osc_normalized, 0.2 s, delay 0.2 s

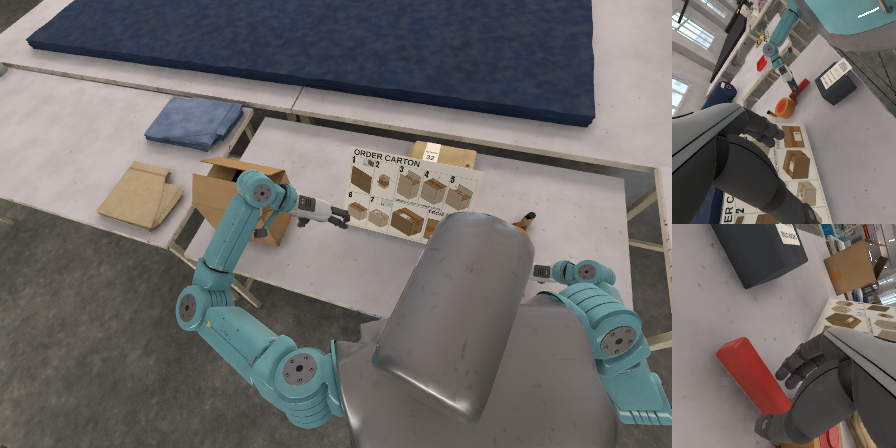R 269 -403 806, 31 -15 -94, 44 90 0, 44, tips 15 17 125, 21 76 125, 4 76 126. L 431 167 1113, 17 -8 -98, 26 96 -4, 96, tips 15 12 123, 22 -105 124, 4 -107 125. Base. Camera -4 138 1850, 50 -1 -87, -20 -97 -11

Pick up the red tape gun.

[0.000, 0.000, -0.006, 0.000, 0.000, 0.000, 0.08, 0.000, 0.000, 0.000, 0.000, 0.000, 0.000, 0.000, 0.000, 0.000, 0.000, 0.000, 0.000, 0.000, 0.000, 0.000, -1.00, 0.000, 0.000, 0.000, 0.000, 0.000, 0.000, 0.000, 0.000, 0.000, 0.000, 0.000, 0.000]
